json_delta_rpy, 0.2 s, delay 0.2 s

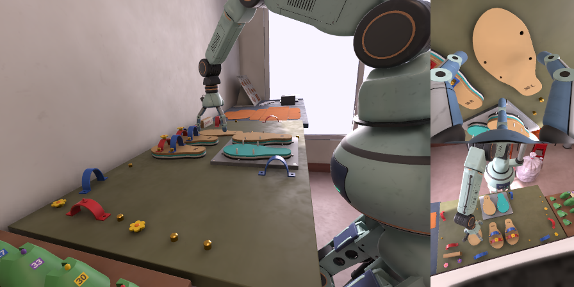R 490 -330 40, -1 1 -100, -93 -36 0, 131, tips 0 -74 147, 63 36 146, -64 37 146. Base. Camera 161 571 254, 33 -90 -29, -94 -32 -8

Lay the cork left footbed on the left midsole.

{"arm": {"position": {"x": 1.0, "y": -1.0, "z": -0.1}}}
